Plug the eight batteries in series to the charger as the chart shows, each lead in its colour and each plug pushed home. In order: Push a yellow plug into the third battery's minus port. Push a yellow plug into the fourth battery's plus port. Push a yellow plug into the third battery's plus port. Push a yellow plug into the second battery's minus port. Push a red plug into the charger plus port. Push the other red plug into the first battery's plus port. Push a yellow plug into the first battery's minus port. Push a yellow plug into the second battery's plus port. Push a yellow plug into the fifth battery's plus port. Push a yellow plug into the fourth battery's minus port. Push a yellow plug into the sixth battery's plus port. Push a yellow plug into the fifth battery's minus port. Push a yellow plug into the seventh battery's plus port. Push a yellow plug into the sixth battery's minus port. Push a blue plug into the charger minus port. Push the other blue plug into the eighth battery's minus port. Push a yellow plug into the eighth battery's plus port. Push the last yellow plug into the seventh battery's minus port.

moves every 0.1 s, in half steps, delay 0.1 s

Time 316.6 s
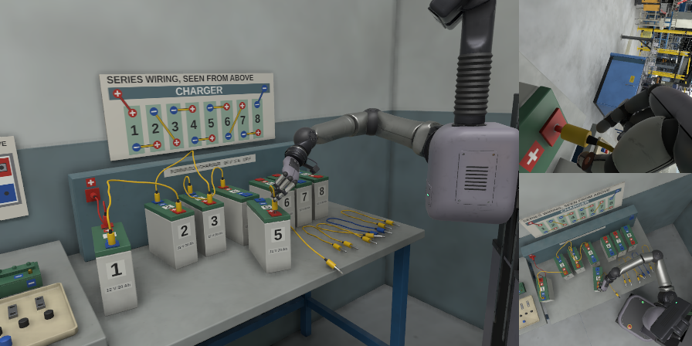C512 R508567493435576494509500400015t512520604i512558605m506537556r492534551e593525559

Rm500500502
Ri500499500m500500502
Rt500504500i500497500m500500503r500500501
R498498498499500496500i500496500
R498498498499500494500t500504500i500496500m500500502
R499498496500500492500t500504500i500496500
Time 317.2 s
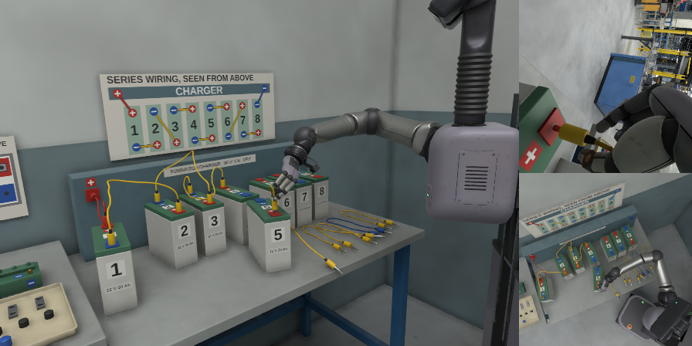C512 R508566493435576494509500400011t513523604i513557605m505536562r492534555e593525559

R499498496500500490500i500496500
R498498498500500490500t500503500i500496500
R498500498502500490500t500503500i500496500
R498502498502500492500t500504500i501496500
R498504498i501496500
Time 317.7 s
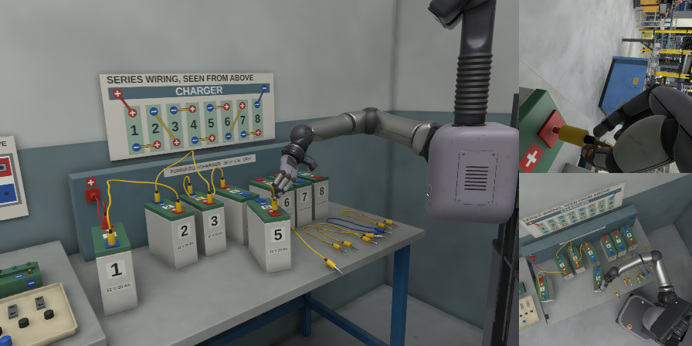C512 R508566493440580494509499400004t513528604i513551605m505537563r492534555e591524558

R500510498t500501500i500498500
R501514496t501505498i501494498m500500498r500500499
R501518496t501509497i501491497m500500497r500500497
R501522496i501491497
R500526498t502510497i502490496m500500497
